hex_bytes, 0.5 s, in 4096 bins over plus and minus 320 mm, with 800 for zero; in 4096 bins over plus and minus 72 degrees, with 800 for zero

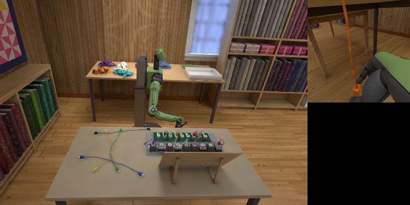R 311 1155 1368, 35 80 -49, -80 -2 -60, 18, tips 15 24 125, 15 70 125, 6 43 74, -10 40 66. Base. Camera 1801, 3 47 88, 100 -6 0

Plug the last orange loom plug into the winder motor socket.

800800800800800800E928058318008017D6801800800800800800800800800800
